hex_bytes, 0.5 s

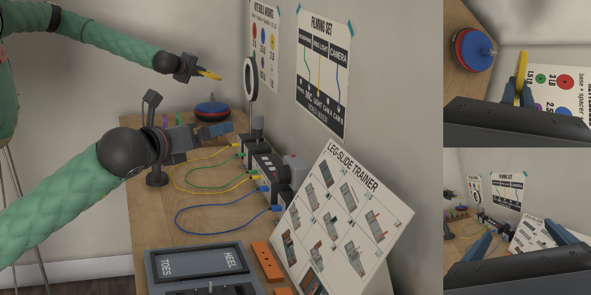R -37 365 1112, 64 7 76, 74 -32 -59, 110. L -83 512 2309, 62 33 71, 40 -91 8, 11. Base. Camera 738, 0 34 94, 100 1 0

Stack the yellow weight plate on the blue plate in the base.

7FC80380480080080000092F555BE149080057AFFF800800800
